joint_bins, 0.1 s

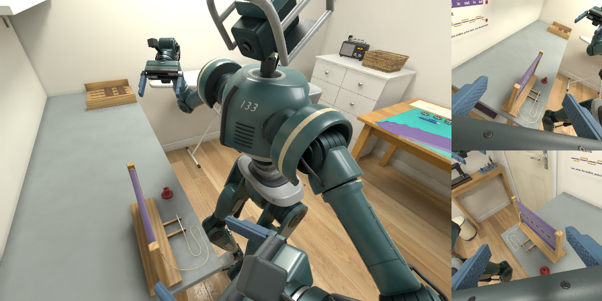R joints 8 52 49 143 -59 93 -3, 271 -237 410, 43 76 -49, 87 -50 -1, 110. L joints 8 63 31 110 -51 90 -37, 363 320 409, 27 -88 -40, -95 -32 5, 110. Torso joints 439. Base. Camera 413 451 685, -40 -69 -60, -87 48 3

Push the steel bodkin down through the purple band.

128 128 126 127 127 127 127 162 128 128 126 128 128 127 128 162 128 128 128 128
